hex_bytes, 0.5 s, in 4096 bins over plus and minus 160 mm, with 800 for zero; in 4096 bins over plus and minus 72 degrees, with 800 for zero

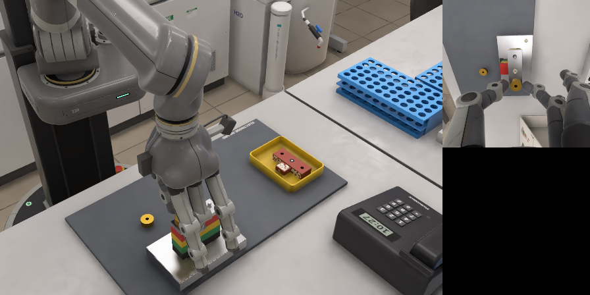R -53 638 587, 0 100 0, 59 0 -81, 26, tips 0 -27 175, 30 95 176, 0 23 177, -30 99 175. Base. Camera 769, 1 65 76, 100 -2 0

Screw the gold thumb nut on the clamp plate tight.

7FC7F58058057FD220DC280084081280097570C8007DA80D80094E70C800800800
